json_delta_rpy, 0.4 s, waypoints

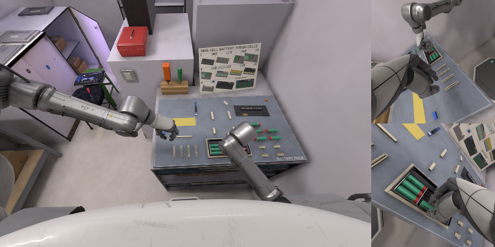R 406 -256 55, -35 -16 -92, 94 -6 -34, 12, tips 16 35 134, 25 63 135, 6 63 135, -11 47 60. L 444 68 147, 0 0 -100, 2 100 0, 12, tips 16 -36 134, 25 -65 135, 6 -65 135, -11 -44 71. Base. Camera 125 -3 751, 55 -2 -84, -4 -100 0

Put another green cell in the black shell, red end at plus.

{"right": {"position": {"x": -0.4, "y": 4.8, "z": -2.7}, "rotation": {"roll": 1.5, "pitch": -0.3, "yaw": 0.0}, "grip": 0.00, "thumb": {"thumb_x": -2.0, "thumb_y": 13.0, "thumb_z": -5.0}, "index": {"index_x": -0.8, "index_y": -5.4, "index_z": -1.6}, "middle": {"middle_x": 0.4, "middle_y": -6.9, "middle_z": -3.0}, "ring": {"ring_x": 0.0, "ring_y": -0.7, "ring_z": 0.3}}, "left": {"position": {"x": 0.1, "y": 0.2, "z": -0.1}, "thumb": {"thumb_x": -0.1, "thumb_y": -0.6, "thumb_z": -0.6}, "index": {"index_x": -0.1, "index_y": 0.5, "index_z": 0.0}, "ring": {"ring_x": 0.0, "ring_y": 0.1, "ring_z": -0.8}}}
